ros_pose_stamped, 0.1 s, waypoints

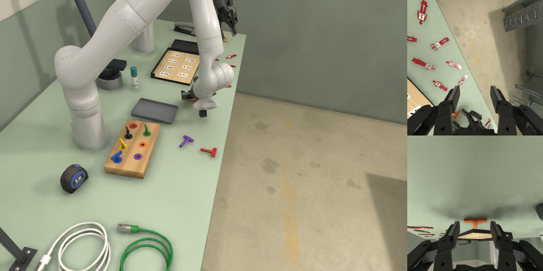R 365 -41 28, -25 62 -74, -93 -36 0, 56. L 459 180 211, 49 -19 -85, 74 -42 53, 56. Camera 442 -947 717, -2 71 -71, 99 11 9
right_pose: {position: {x: 0.3654, y: -0.0414, z: 0.0279}, orientation: {x: -0.771, y: 0.526, z: 0.297, w: 0.202}}
right_gripper: {position: 0.0559}
left_pose: {position: {x: 0.4587, y: 0.1804, z: 0.2105}, orientation: {x: 0.826, y: 0.491, z: 0.169, w: 0.218}}
left_gripper: {position: 0.0560}

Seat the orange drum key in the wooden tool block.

right_pose: {position: {x: 0.3654, y: -0.0414, z: 0.0259}, orientation: {x: -0.769, y: 0.529, z: 0.297, w: 0.202}}
left_pose: {position: {x: 0.4587, y: 0.1794, z: 0.2099}, orientation: {x: 0.828, y: 0.491, z: 0.163, w: 0.218}}
